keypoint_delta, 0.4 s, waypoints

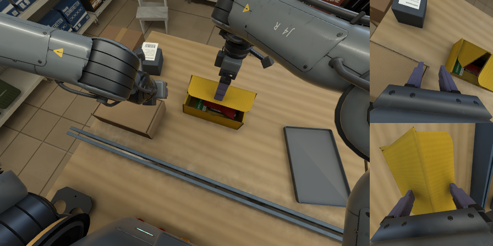R 129 422 297, -9 97 -23, -33 -25 -91, 90. L -93 443 293, 11 86 49, 99 -7 -9, 40. Base. Camera 1467, 0 93 36, 100 0 0

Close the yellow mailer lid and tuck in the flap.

R486524460514481539526535573 L447470549472535421476529375 B500500500
